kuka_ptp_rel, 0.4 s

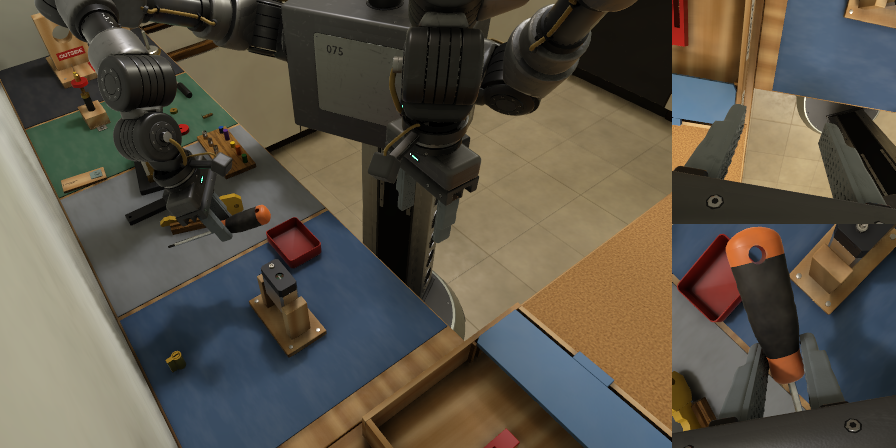R joints 122 25 -118 107 -48 35 -119, 478 -107 1054, -17 32 -93, 88 48 1, 27. L joints 154 22 -134 104 -64 52 -49, 470 239 1221, 0 -1 -100, -49 -87 1, 59. Torso joints 720. Base. Camera 920 370 1689, -60 -35 -72, -46 89 -4

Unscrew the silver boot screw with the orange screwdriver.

R: PTP_REL {A1 -9.89, A2 15.01, A3 12.62, A4 8.27, A5 15.39, A6 -12.92, A7 25.41}
R: GRIP(0.2)
L: PTP_REL {A1 -3.95, A2 -3.94, A3 10.42, A4 0.11, A5 -1.50, A6 -0.72, A7 9.37}
